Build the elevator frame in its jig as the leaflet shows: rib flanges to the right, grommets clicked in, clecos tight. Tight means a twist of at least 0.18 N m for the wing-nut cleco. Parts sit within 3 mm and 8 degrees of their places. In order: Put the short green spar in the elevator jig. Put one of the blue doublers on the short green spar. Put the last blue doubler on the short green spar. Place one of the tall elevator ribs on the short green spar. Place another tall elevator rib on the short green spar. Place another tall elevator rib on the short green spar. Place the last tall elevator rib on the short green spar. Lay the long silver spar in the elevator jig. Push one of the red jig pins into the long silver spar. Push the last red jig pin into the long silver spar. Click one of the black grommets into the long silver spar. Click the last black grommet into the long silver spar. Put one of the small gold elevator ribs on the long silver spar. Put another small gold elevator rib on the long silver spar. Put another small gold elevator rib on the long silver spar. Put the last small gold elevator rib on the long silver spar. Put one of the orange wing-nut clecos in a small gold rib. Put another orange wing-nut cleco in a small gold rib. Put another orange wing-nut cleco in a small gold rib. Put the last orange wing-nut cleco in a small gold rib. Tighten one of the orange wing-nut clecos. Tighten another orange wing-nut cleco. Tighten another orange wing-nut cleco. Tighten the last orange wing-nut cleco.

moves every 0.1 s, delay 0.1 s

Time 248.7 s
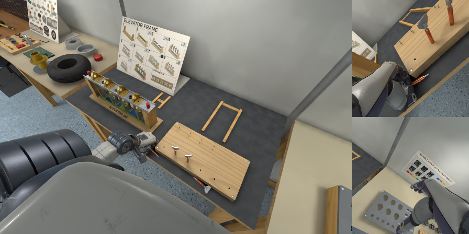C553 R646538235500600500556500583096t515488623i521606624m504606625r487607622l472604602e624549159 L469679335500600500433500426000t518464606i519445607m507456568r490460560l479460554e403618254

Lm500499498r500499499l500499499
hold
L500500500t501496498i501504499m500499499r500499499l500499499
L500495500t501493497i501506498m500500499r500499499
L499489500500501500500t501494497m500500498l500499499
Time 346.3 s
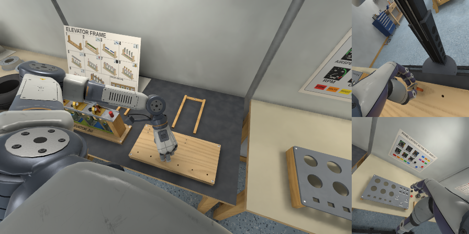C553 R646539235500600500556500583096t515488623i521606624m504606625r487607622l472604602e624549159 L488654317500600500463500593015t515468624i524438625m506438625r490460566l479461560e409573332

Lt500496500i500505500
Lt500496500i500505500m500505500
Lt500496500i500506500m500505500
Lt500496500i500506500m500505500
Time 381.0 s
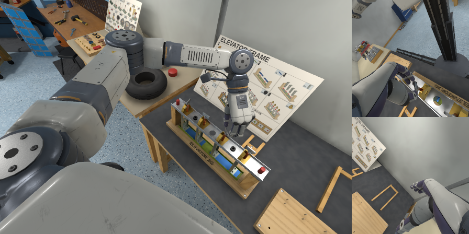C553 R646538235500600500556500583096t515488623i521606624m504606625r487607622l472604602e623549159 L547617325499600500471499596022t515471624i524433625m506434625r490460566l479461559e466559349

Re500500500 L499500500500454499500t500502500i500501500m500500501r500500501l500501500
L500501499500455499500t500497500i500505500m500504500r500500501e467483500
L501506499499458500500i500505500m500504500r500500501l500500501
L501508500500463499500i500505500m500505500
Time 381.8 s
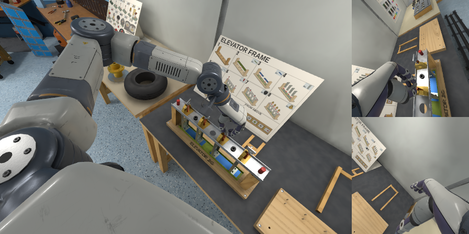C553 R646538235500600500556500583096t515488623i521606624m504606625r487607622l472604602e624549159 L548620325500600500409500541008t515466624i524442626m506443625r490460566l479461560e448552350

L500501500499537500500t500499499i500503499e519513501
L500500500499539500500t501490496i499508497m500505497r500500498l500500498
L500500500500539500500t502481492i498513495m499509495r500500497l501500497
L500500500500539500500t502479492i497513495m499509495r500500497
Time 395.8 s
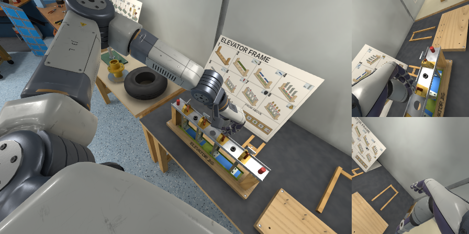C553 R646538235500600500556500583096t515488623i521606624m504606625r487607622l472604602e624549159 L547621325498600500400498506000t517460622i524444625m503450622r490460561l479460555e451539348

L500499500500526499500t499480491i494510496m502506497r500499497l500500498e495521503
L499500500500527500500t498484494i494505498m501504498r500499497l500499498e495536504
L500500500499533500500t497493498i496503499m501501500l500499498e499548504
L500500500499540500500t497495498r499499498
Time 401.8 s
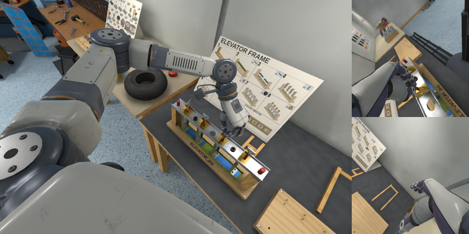C553 R646539235500600500556500583096t515488623i521606624m504606625r487607622l472604602e623549158 L547622325500600500450500587000t517459623i523443625m506445624r490459556l478458551e457559350

Re500500500 L501500500501549500500t500501500i500499500m500499500
L501500500501531500500t500503500i500497500m500496501r500501501
L500500500501513501500t499505500i500496500m500493501
Lt498510500i500492500m500492501r500502503l500502504
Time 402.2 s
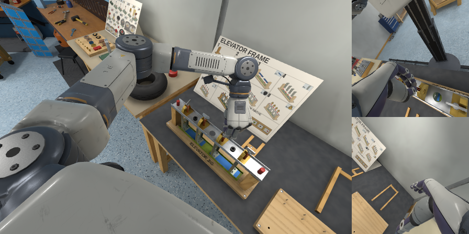C553 R646539235500600500556500583096t515488623i521606624m504606625r487607622l472604602e623549158 L547622325501600500505500600005t518462624i524440625m506443624r490459557l478458551e472562348

Lt497511500i500494500m500493501r500501506l500501503
Lt499506501i500497500r500500505l501502506
Lr500500503l500500503
L501497500500488500500r500500502l500500503e491495502
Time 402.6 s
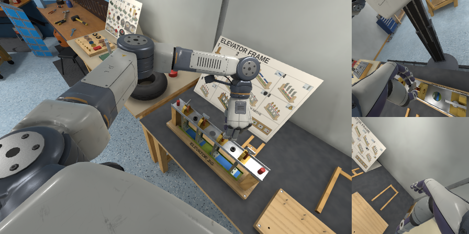C553 R646539235500600500556500583096t515488623i521606624m504606625r487607622l472604602e623549158 L547622325500600501506499600022t515472624i524434625m506435625r490460562l479460556e473561348

L501490500500466500500r500500502l500500502
L500488500500451500500r500500502e456488506
L498493500500447499500r500500502e453487504
L499498500500449499500l500500501e459486501
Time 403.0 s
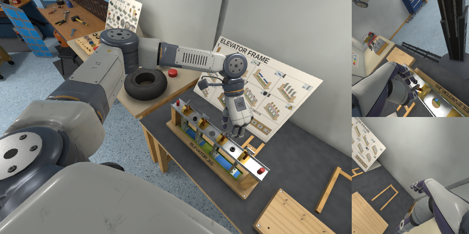C553 R646539235500600500556500583096t515488623i521606624m504606625r487607622l472604602e623549158 L548618325499600501456499590022t515472625i524435625m506435625r490460564l478460558e463558350

L500499500499454499500r500499501e470481499
L501500500500458499500l500501501
L501500499500463499500e487474498
L500499499500467499500
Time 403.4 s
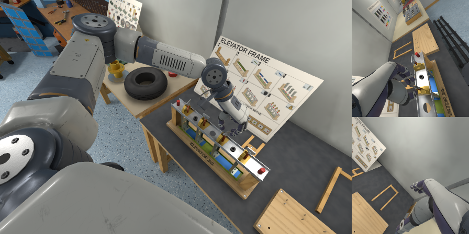C553 R646539235500600500556500583096t515488623i521606624m504606625r487607622l472604602e623549158 L547618325499600501410499544022t515472625i524435625m506435625r490460566l478461560e450550350

L499499499500469500500e499477498
L499500499499469500500
L500500500499467500500
L501501500500465500500
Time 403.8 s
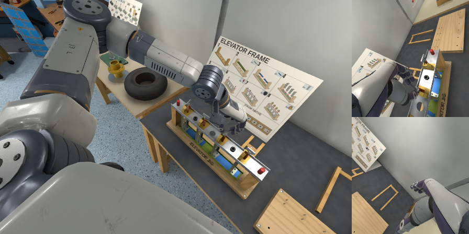C553 R646539235500600500556500583096t515488623i521606624m504606625r487607622l472604602e623549158 L547618324499600500400499499022t515472625i524435625m506435625r490460566l478461560e449542349

L501500501501462500500l501500500e515511502
L501500501501454500500
L501500500500448500500e539511501
L501500499500446500500
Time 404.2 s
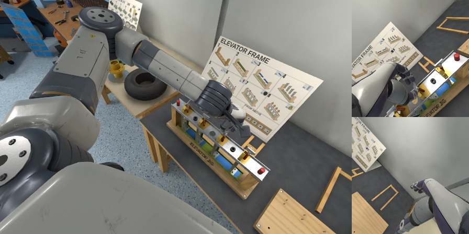C553 R646539235500600500556500583096t515488623i521606624m504606625r487607622l472604602e623549158 L547618325500600499419499442022t515472625i524435625m506435625r490460566l479461560e455547350

L501500500500446501500e553509495
L501500500500446501500
L500503500500446501500e553502487
L500510499500446502500e554485483
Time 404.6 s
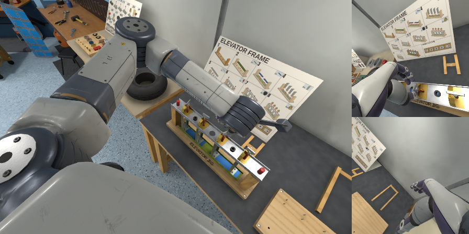C553 R646539235500600500556500583096t515488623i521606624m504606625r487607622l472604602e623549158 L547618325501600499485499401022t515472625i524435625m506435625r490460566l479461560e474552348

L500512500500452502500t500495500i500504500m500505500e545482483
L500507500500472501500
L500503500500490501500t500495500i500504500m500505500
L499500500t500495500i500504500m500505500
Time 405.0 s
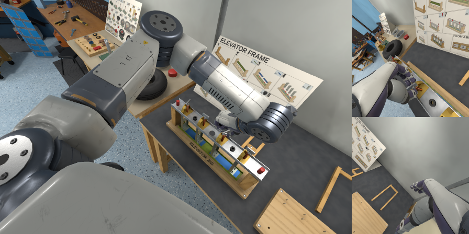C553 R646539235500600500556500583096t515488623i521606624m504606625r487607622l472604602e623549159 L547622325501600499538499408014t516468625i524438625m506439625r490460566l479461560e490548343

Lt499495500i500504500m500505500
L499500500500500500500t499495500i500504500m500505500
Lt500495500i500505500m500505500
Lt500499500i500505500m500501500
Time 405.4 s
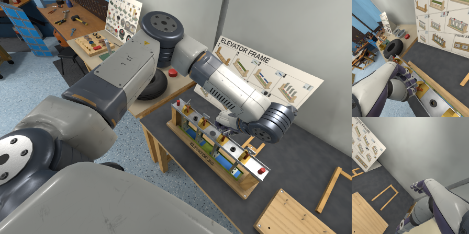C553 R646539235500600500556500583096t515488623i521606624m504606625r487607622l472604602e624549158 L547622325500600500539499408004t515463625i524442625m506444626r490460566l479461560e491548342

Lt500497499i500502500m500502499
Lt502479492i498508497m499510495r500500499l500500498
Lt505464481i496516492m499517490r500500497l500500497
Lt507457474i495521489m498521487l501500497
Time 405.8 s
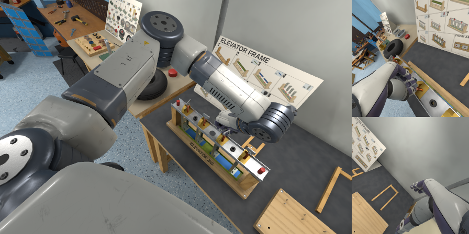C553 R646539235500600500556500583096t515488623i521606624m504606625r487607622l472604602e623549158 L547622325500600499539499408000t515460624i524445626m506446625r490460565l479461559e491548343

Lt506460475r500500497l501500497
Li496521489m500521487r500500497
Ll500500498
Lr500500497l500500498
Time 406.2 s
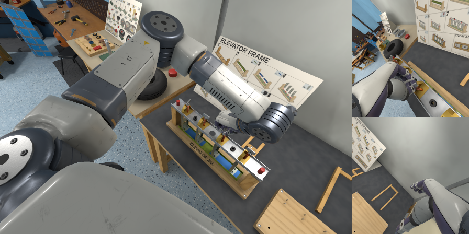C553 R646539235500600500556500583096t515488623i521606624m504606625r487607622l472604602e623549159 L547622325500600500539499408000t515458624i523445625m506446625r491460561l479461555e491548343

hold
Lr500499497l500499498
L500500500500507500500
L501500500500526500500
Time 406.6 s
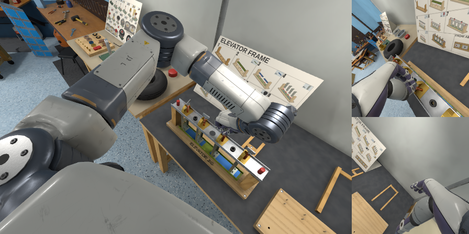C553 R646539235500600500556500583096t515488623i521606624m504606625r487607622l472604602e623549158 L547622325500600500538499407000t515458623i522445625m505446625r491459558l479460553e491548343

L500500500500544500500r499499498l500499499e475484508
L499500500500553500500
L499500500500554500500e457484511
L500500500500555500500t505461476i497522488r500498499l500499499
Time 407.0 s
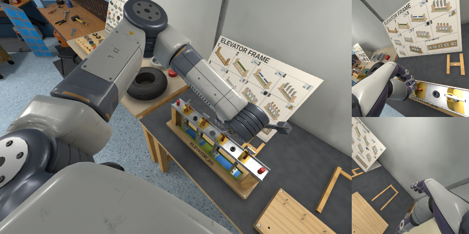C553 R646539235500600500556500583096t515488623i521606624m504606625r487607622l472604602e623549159 L548622325499600500475500403000t515458623i522444625m505447625r490458556l478459552e482543346

L500500500500555500500e450488507
L500500500499554499500
L500500500499551499500e464486499
L500500500499541499500
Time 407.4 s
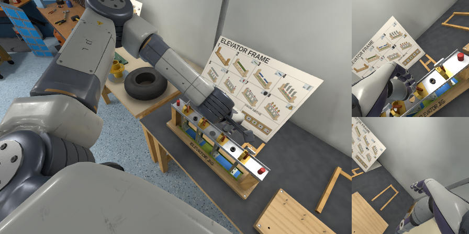C553 R646539235500600500556500583096t515488623i521606624m504606625r487607622l472604602e623549158 L547622324499600500413499450000t515458624i522444625m505447625r490457556l478458551e462538348

L501500500500532499500e487491498
L501500500500527500500e491496499
L501500499500526500500e496496499
L501500499500525500500e500496499
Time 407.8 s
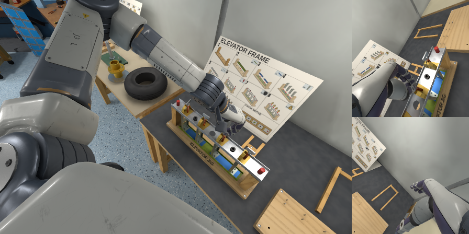C553 R646539235500600500556500583096t515488623i521606624m504606625r487607622l472604602e623549158 L547622325499600500400499495000t516458624i522444625m505448624r490457556l478458551e455533347

L501500500500524500500t503461476i496523488m499518488e499503501
L501500500500524500500e494517504
L501500499500525500500
L501500499500526500500
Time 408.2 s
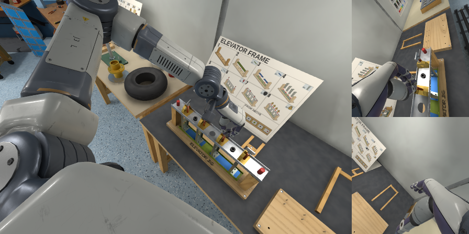C553 R646539235500600500556500583096t515488623i521606624m504606625r487607622l472604602e623549158 L547622325499600501404499530000t517459624i525444625m506449624r490457556l478458551e454535348

L501500499500527500500
L500500498499528500500t501460476i494522489m498516490
L500500498499528500500
L500500498500523500500e511513501
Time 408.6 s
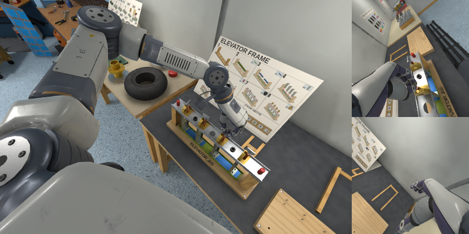C553 R646539235500600500556500583096t515488623i521606624m504606625r487607622l472604602e623549158 L548622325500600500423500564000t518459624i524443625m506450624r490457556l478458551e454547349

L500500498500516501500t499460476i495524488
L500500498500512501500
L500500498500510501500t498460475i495525487m498513491
L500500498501510500500
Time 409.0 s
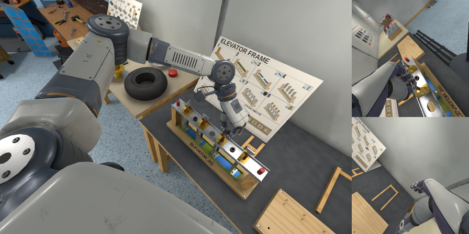C553 R646540235500600500556500583096t515488623i521606624m504606625r487607622l472604602e623550158 L548622325500600500438500579000t519459624i523443625m507451624r490457556l478458551e457551350

L500500498501510500500
L499500498500510501500
L499500498500510501500t497460475m499511493
L500500498500510501500
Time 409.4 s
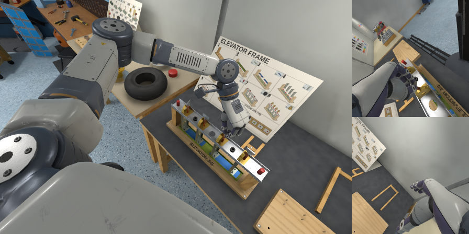C553 R646540235500600500556500583096t515488623i521606624m504606625r487607622l472604602e623550158 L548622325500600500449500586000t519459624i524443625m505452623r490457556l478458551e460553350

L500500498500510501500
L499500498500510501500t495460475m498510494e509500500
L499500498500510501500
L499500498501510501500
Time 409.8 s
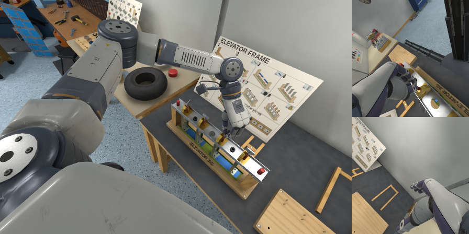C553 R646539235500600500556500583096t515488623i521606624m504606625r487607622l472604602e623549158 L548622325501600500461500592000t520459624i524442626m507452623r490457556l478458551e463554349

L498500498501510501500t493460475m498508495
L498500499500510501500
L498500499500511501500
L499500499500511501500
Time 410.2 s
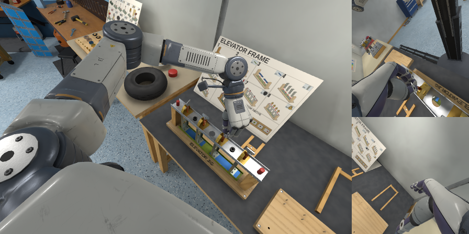C553 R646539235500600500556500583096t515488623i521606624m504606625r487607622l472604602e623549158 L548622325500600500473500596000t521459624i524442626m508452623r490457556l478458551e466554349

L499500499500510501500t492460474m497507496
L498500499501510501500e509497499
L499500499501510500500
L500500500500497500500t492460475m500508496
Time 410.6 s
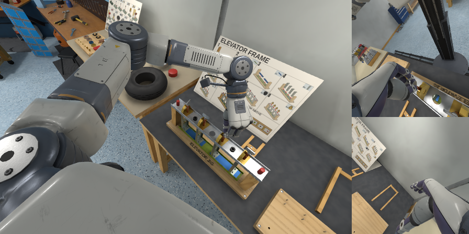C553 R646539235500600500556500583096t515488623i521606624m504606625r487607622l472604602e623549158 L548621324500600501486499599000t520459624i524441626m504453622r490457556l478458551e469554349

hold
hold
L500500499i494527486m502509494
hold
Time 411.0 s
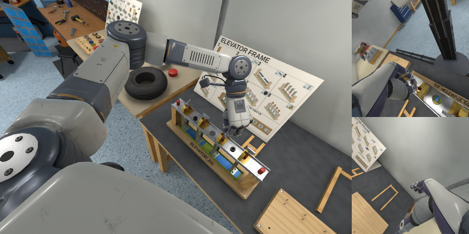C553 R646539235500600500556500583096t515488623i521606624m504606625r487607622l472604602e624549158 L548621325500600500481500598000t519459624i524442626m503453623r490457556l478458551e469554349

L500500499500497500500t496476489i497516494m501506497
L499500499499487501500t498497499i499501500m498502499
L499500498499481501500t499501500i499497500m497499500
L499500498500482500500t499503500i500495500m498497500
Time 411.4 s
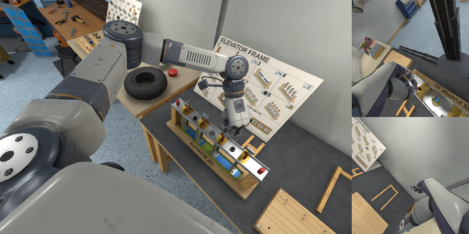C553 R646539235500600500556500583096t515488623i521606624m504606625r487607622l472604602e623549158 L548621325500600500469500595000t519461624i524442626m503452623r490457556l478458551e466554349

L500501499500486500500t499509500i500490500m497489501r500501502l500501501
L500501500500491500500t498510499i500494500m500484501r500502504l500501504
Lt497511499m502487501r500504505l500501503
L500500500500498500500t497505500m503493501r500502506l501501505
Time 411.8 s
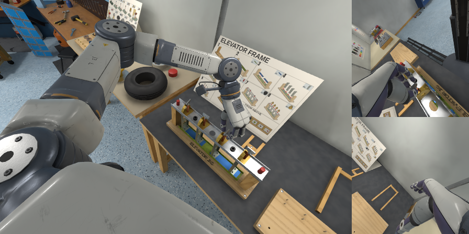C553 R646539235500600500556500583096t515488623i521606624m504606625r487607622l472604602e623549159 L547621324500600500453500588018t517470624i523434626m501439624r490458559l478459553e461554350

Lt498501501i500501500m503498501r500500504l500500503
Lm503499501r500499503l500500503
Lt500498500r500500502l500500502
Lm501500500r500500502
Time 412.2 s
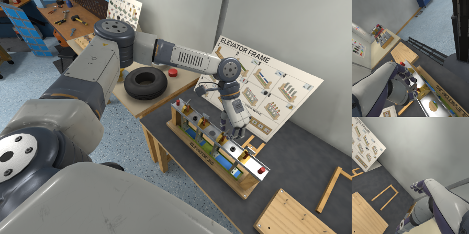C553 R646539235500600500556500583096t515488623i521606624m504606625r487607622l472604602e624549159 L547621324500600500452500588023t515473625i523435626m506434625r490459564l478460557e461554350

L501499500r500500502
L502490499500498500500l501500501
L503480496500494500500t500499500i500501500m500501500l501501501e496486500
L506477491500484500500e491480500
L510479485500474500500e490475499
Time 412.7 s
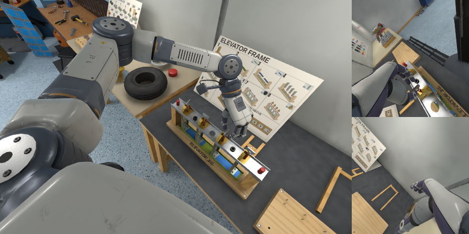C553 R646539235500600500556500583096t515488623i521606624m504606625r487607622l472604602e623549158 L548618323500600500448500586021t515471624i523435626m506435625r490459566l479460559e460551350

L511483483500469500500e494470497
L511486485500468499500
L509490489500469499500
L507493491500471500500
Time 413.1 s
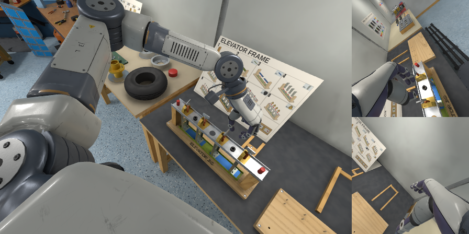C553 R646539235500600500556500583096t515488623i521606624m504606625r487607622l472604602e624549159 L553610318500600500418500557020t515471624i523436626m506435625r490460566l479461559e458539349

L506496493500472500500
L505498495499474500500e513470490
L504499495499475500500e507494498
L505500496500472500500e505515505
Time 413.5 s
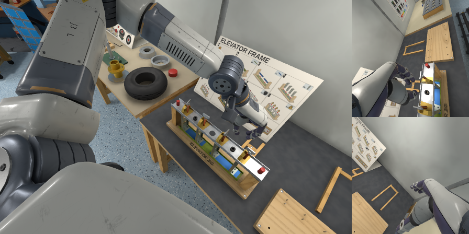C553 R646539235500600500556500583096t515488623i521606624m504606625r487607622l472604602e623549159 L555608315500600500402500520020t515471624i523436626m506435625r490460566l479461559e462524345

L506501497500468500500e511519505
L508502496500466499500
L509504493501467499500
L512509488501468500500
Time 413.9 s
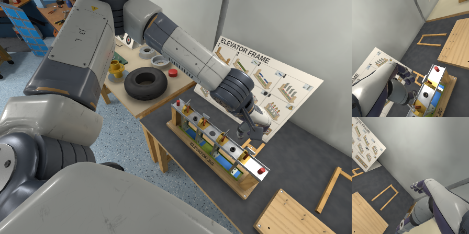C553 R646539235500600500556500583096t515488623i521606624m504606625r487607622l472604602e624549158 L558609312500600500403500476020t515471624i523436626m506435625r490460566l479461559e467530346

L515514485500470500500e550510490
L514519486500477500500
L510521490500485500500
L504520495500493501500
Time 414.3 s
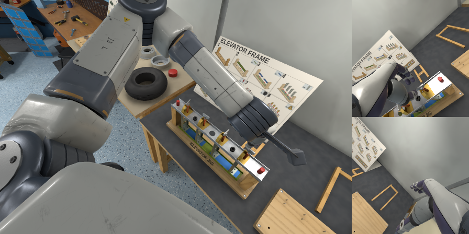C553 R646539235500600500556500583096t515488623i521606624m504606625r487607622l472604602e623549158 L563614307501600500421501439020t515471624i523436626m506435625r490460566l479461559e484535344

L500516499
L499510500
hold
hold
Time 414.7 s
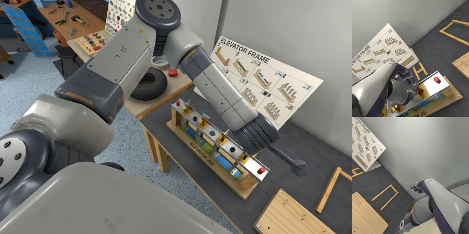C553 R646539235500600500556500583096t515488623i521606624m504606625r487607622l472604602e623549158 L564621306500600500425500434020t515471624i523436626m506435625r490460566l479461559e489540342

hold
hold
hold
L499500501
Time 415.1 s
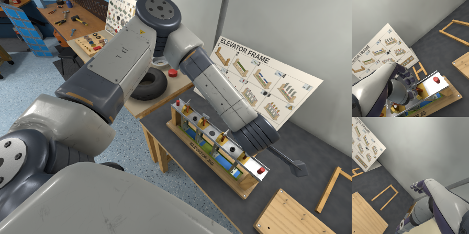C553 R646539235500600500556500583096t515488623i521606624m504606625r487607622l472604602e623550158 L564621306500600500425500434020t515471624i523436626m506435625r490460566l479461559e489540342

L499499501
hold
hold
hold
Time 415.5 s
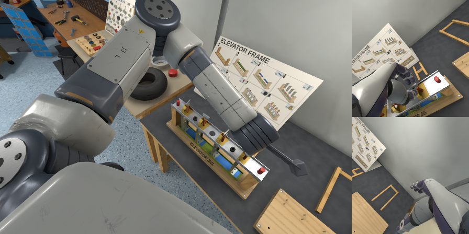C553 R646539235500600500556500583096t515488623i521606624m504606625r487607622l472604602e623550158 L564621306500600500425500434020t515471624i523436626m506435625r490460566l479461559e489540343

L500501499500511500500t500495500i500506500m500505500
L500501499500521499500e484495505
L500500500500517499500t500495500i500506500m500505500
L499500500500510500500t500495500i500504500m500505500
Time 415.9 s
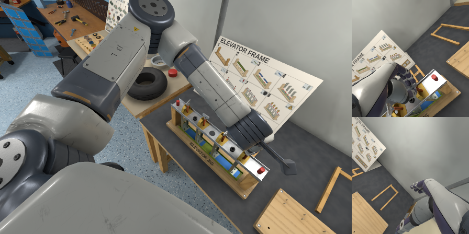C553 R646539235500600500556500583096t515488623i521606624m504606625r487607622l472604602e623549158 L564621306500600501414501449011t515467624i524441626m506440626r490460566l479461559e486539344

L500501500499524500500t500496499i500503499m500502499
L500501500499542500500t501485495i499508497m500508497r500500498l500500498e477485504
L500500501500538500500t502481493i498511496m500509496r500500497
L500499501500523499500t502482493i498511496l501500497
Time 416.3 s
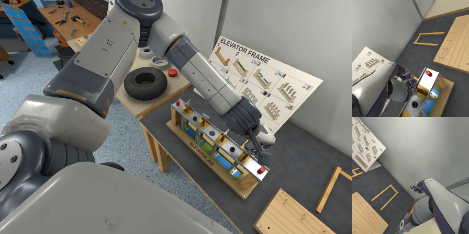C553 R646540235500600500556500583096t515488623i521606624m504606625r487607622l472604602e623550158 L564622306500600500401500488002t515461623i524443625m506446624r490460565l479461558e479536345

L500500500499515500500t501485494i498511496m499506497r500500497
L500500499499513500500t501487495r500500497l501499498
L501500499500513500500t501489496i498510497l500500498
L500500500500513500500t501490497i498509497m500504498r500500497l500500498
